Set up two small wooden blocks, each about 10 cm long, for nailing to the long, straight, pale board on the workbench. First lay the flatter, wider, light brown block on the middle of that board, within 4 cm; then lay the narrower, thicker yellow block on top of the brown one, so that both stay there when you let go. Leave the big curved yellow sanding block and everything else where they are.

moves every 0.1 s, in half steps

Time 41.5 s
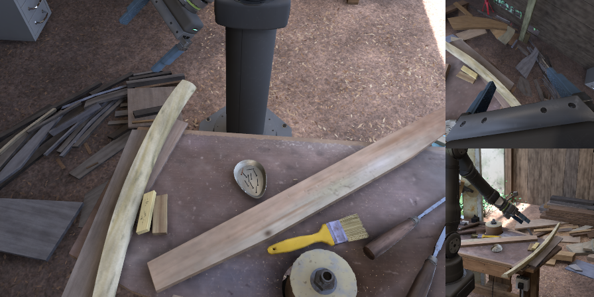C556 R454627399425563477445460573110

hold
R504510488499502498500
R510528470499506494500
R518548449495512489500
R526564435492516486500
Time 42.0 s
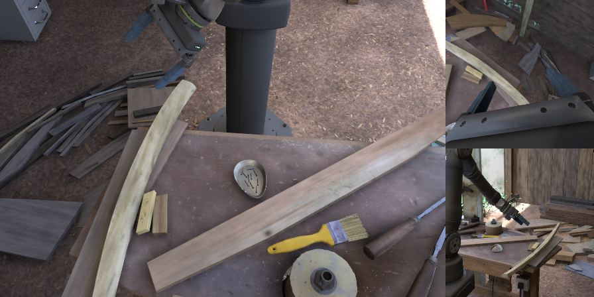C556 R457635391428566481447465578110

R528574424490520483500
R527574422489522481500
R526576421489526481500
R526576421489526481500
R525576422489526481500
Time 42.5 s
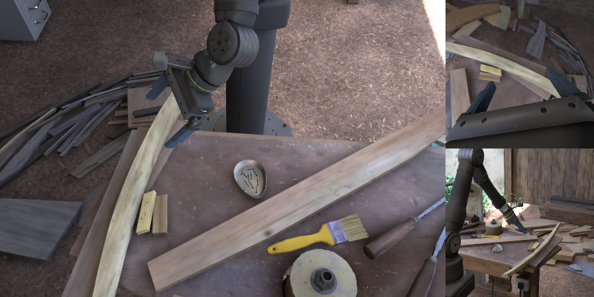C556 R464656369436576489463482591110

R521576424489526481500
R519578420489526481500
R515576421489526481500
R509578419490526483500
R504576422491524485500
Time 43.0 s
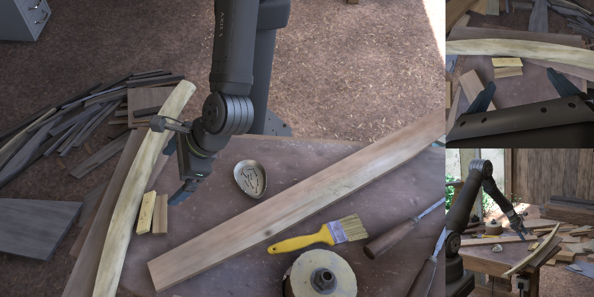C556 R468677348448585496485495599110

R500566434493518488500
R493550450493512493500
R494528471495506496500
R496510490
hold
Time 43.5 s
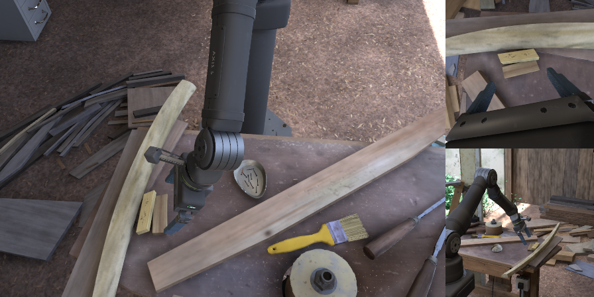C556 R467686339452588497494500600110

R498500501500500500500
hold
R494512501
R485532502
R481542500
R481538500
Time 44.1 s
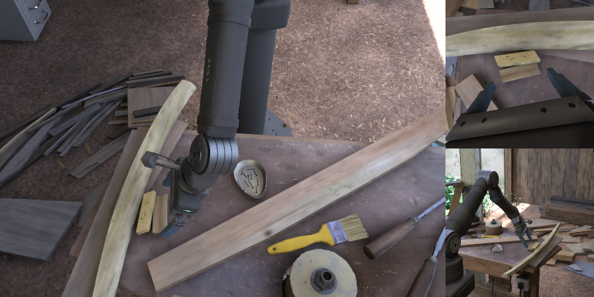C556 R464692339452588497494500600110

R484530500
R487524498
R492516498
R496506500
hold
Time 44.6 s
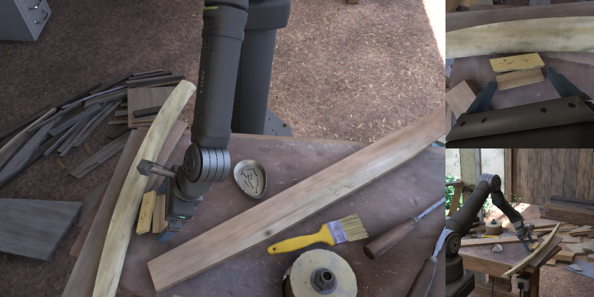C556 R461697339452588497494500600110

hold
R500500500500500500460
R500500500500500500460
R500500500500500500460
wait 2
R500500500500500500460
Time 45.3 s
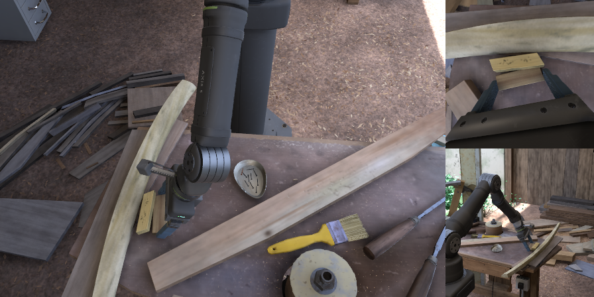C556 R461697339452588497494500600094

R500500500500500500490
R509498499500500500490
R522498501500500500490
R535490504500494500500
R545478505498488501500
R553466505498480501500
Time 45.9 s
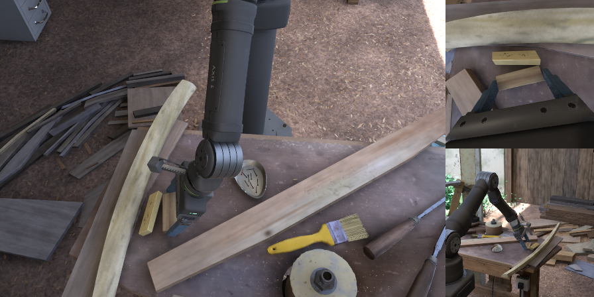C556 R468695340452587494489500599094

R554462507499470503500
R556462508499462503500
R554468507498462504500
R554474507498462504500
R552478508498462504500
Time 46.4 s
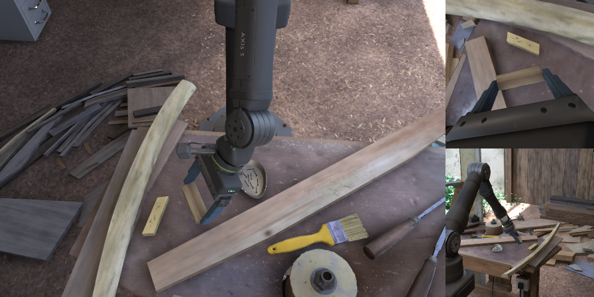C556 R483686341453586477458501591094

R552482508499462505500
R551486506499462505500
R551490506500462504500
R549492507499464503500
R551496506498462504500
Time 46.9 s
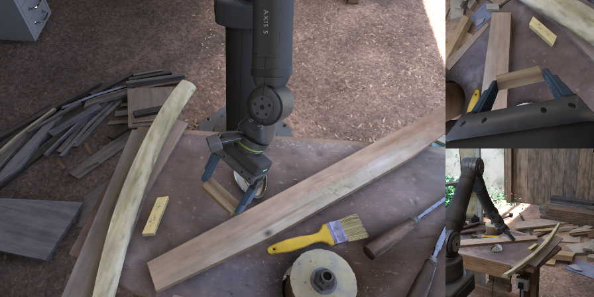C556 R497682343461583461428499570094

R551498506498462504500
R550500509500462504500
R550500509502462503500
R550500509501462502500
R550500509501464502500
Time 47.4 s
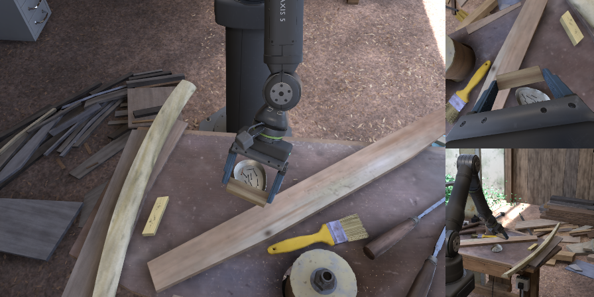C556 R511682345474582449408496540094

R553500510501462502500
R553500510501462502500
R554502512503462498500
R558502511503462493500
R561504512504464491500
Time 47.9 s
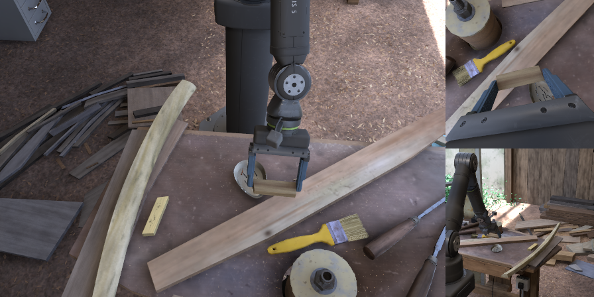C556 R526682348494583445400497505094

R569506517506464487500
R569508517508466486500
R570508518508464490500
R566510516505464497500
R562512516503462505500
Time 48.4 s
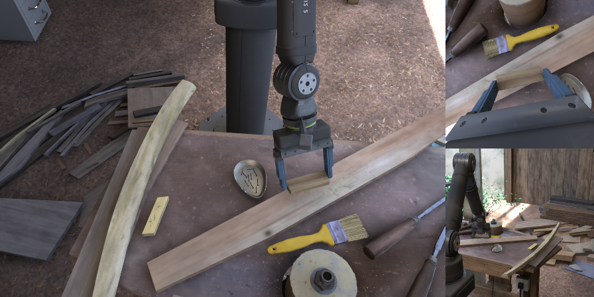C556 R544684353519586452404505472094

R555512513502466508500
R549510512501470509500
R533508508500480507500
R516504504
R503500501500498500500
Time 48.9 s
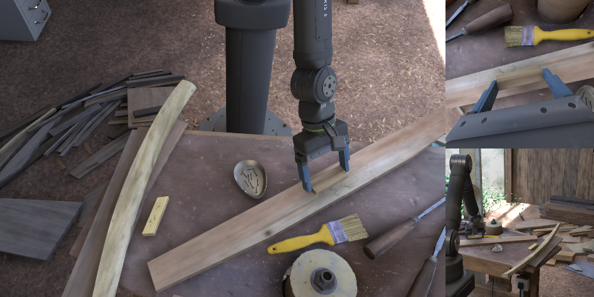C556 R555687355523588458413500451094

R500500500
hold
hold
R500510500
R500526500
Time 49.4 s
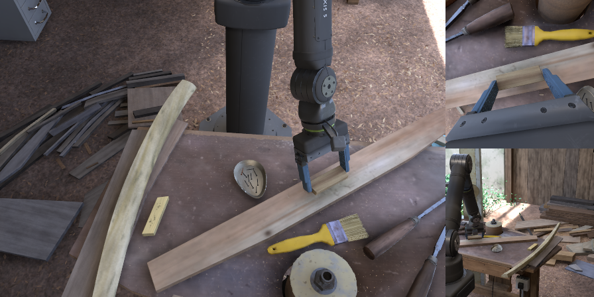C556 R555688355524587458413500451094

R500530500499500503500
R500522500
R500512500
hold
hold
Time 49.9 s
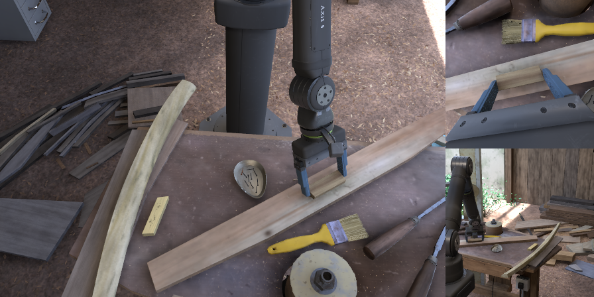C556 R555692355523588458413500451094

R500500500500500500500
hold
hold
hold
R500500500500500500516
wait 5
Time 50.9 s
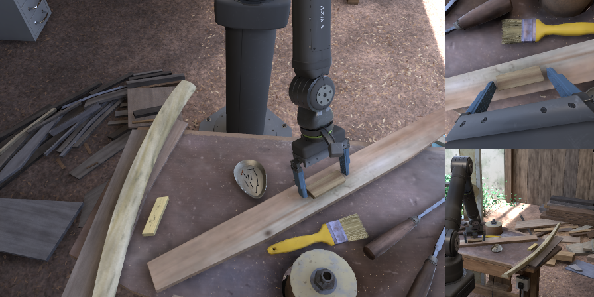C556 R555692355523588458413500451110

R500498500
R495484508
R491466515498500501500
R488460519
R490462518
